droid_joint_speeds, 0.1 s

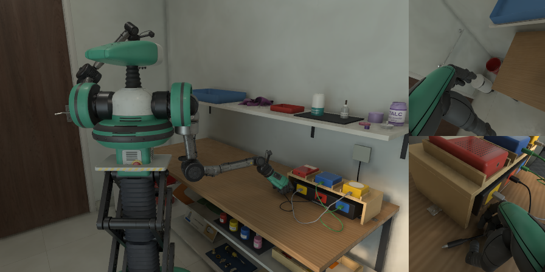R joints 2 -2 72 98 -18 -56 64, 149 -692 6, 35 -23 -91, -55 -84 0, 13, tips 18 27 106, 17 67 108, 7 43 74, -10 40 66, -21 39 60. L joints 114 20 -54 79 68 -115 49, 484 77 625, 0 0 -100, -100 0 0, 96, tips 15 12 123, 21 -106 124, 4 -106 125, -13 -107 122, -28 -104 102. Torso joints 327. Base. Camera -1097 -319 636, 97 2 -26, 2 -100 -1

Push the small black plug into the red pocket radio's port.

[0.01, 0.02, 0.00, -0.09, -0.01, 0.07, 0.02, 0.86, 0.000, 0.000, 0.000, 0.000, 0.000, 0.000, 0.000, 0.000, 0.000, 0.000, 0.000, 0.000, 0.000, 0.000, 0.000, 0.00, 0.00, 0.00, 0.00, 0.00, 0.00, 0.00, 0.00, 0.000, 0.000, 0.000, 0.000, 0.000, 0.000, 0.000, 0.000, 0.000, 0.000, 0.000, 0.000, 0.000, 0.000, 0.000, 0.000, 0.000, 0.000, 0.00]
